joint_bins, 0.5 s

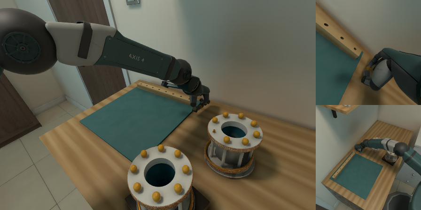R joints 2 69 54 20 -8, 821 -23 19, 0 -8 -100, 100 7 0, 3, tips 18 34 106, 18 59 108, 7 44 68. Torso joints 619. Base. Camera 403 -362 425, 44 70 -57, 79 -61 -13

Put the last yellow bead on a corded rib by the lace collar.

123 113 148 123 85 3 128 128 128 128 128 128 128 128 128 128 128 128 128
